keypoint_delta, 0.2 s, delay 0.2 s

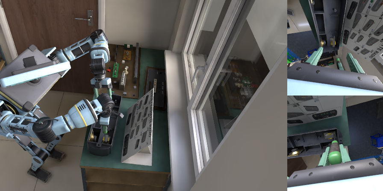R -63 1199 803, 1 100 -3, -2 -3 -100, 29. L -90 1172 990, 21 88 -43, 90 -34 -25, 77. Base. Camera 1461, 10 75 66, 99 -13 0

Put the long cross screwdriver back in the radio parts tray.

R486459501505498476514500535 L504500498477502483485492488 B500500500
